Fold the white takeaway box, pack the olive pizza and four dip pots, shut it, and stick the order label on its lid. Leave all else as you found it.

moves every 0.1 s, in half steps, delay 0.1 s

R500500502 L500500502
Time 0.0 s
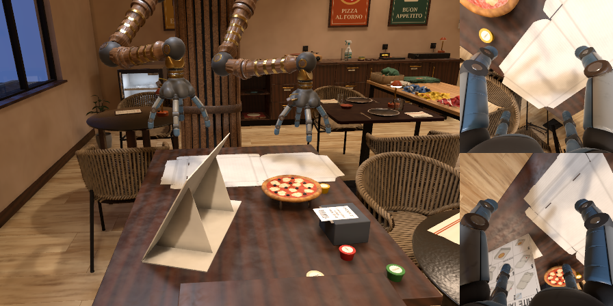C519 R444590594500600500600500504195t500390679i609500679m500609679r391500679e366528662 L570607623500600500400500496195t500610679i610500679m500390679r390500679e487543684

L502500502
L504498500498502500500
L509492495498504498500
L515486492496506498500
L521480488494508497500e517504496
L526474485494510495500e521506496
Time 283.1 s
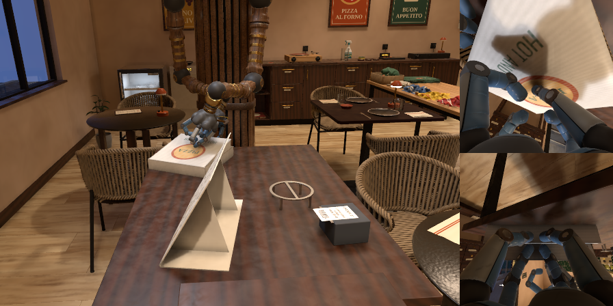C519 R464641704470569435544449426024t500478679i522501678m500522679r478500679e419575828 L453633660461592510586540468013t500499678i534500632m500466632r466500632e526575746

R487502487500498500500 Lt500507504
R486502484
R489500489
R495500491 Lt500508504
R495500489
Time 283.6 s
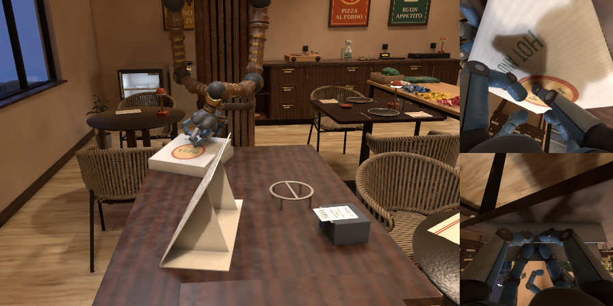C519 R461641701471570435545449426023t500478679i522501678m501521678r480499678e419575828 L453633660461592510586540468014t500500679i534500632m500466632r466500632e526575746

R495502491m499501501 L500508502
Rr498501500 L496512502
R498500498m498502501r497502501 L496512504
L498506504
Rm498503502 Lt500503501
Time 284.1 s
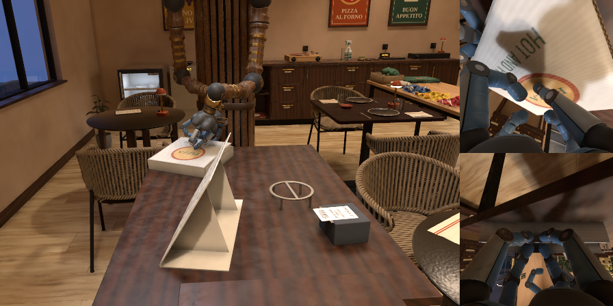C519 R461641700471570435545449426022t500478679i522501678m501520678r480499678e419575827 L452635660462592510586540468018t500503680i534500632m500466632r466500632e526575746

Rm498504502r496502502 Lt500502501
Rm497504502 Lt500501500
Rm497505502
Rr496503502 Lt500501500
Lt500501500
R499498508 L500508502t500501501
R500496518502500498500 L500518502t500501501
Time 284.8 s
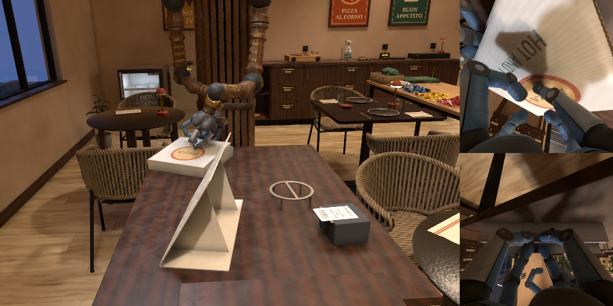C519 R460641700471570434545449426024t500478679i522501678m499522679r478501679e419575828 L452635661462592510586540468016t500502679i534500632m500466632r466500632e526575746

R501494526504500496500m500503501 L500524502t500501501
R501492530504500498500m501499499r501499499 L500522502t500499500
R484482534506500499500m502498499r502498499 L502514502
R463470542511500495500
R448462547513500493500
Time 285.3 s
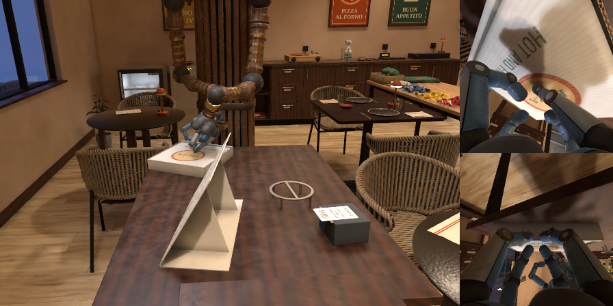C519 R457636709473575439543453423025t500478679i522501678m500523679r477500679e417572837 L452640661462592510586540468014t500499679i534500632m500466632r466500632e526575746

R447460546511500495500m500499500e480480554
R462472532506500497500 Lt500502501
Lt500503501
R498500502502502502500
hold
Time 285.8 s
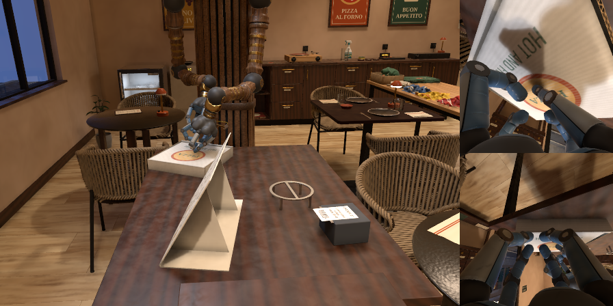C519 R449630715476579443542456421024t500478679i522501678m500522679r478500679e414569845 L452639661462592510586540468015t500500679i534500632m500466632r466500632e526575747

Lt500502501
hold
R477486507502498500500 L502476502498496500500
R442462516504498498500 L508442503498490500500
R422454511506492499500 L514432504494482499500t500499500
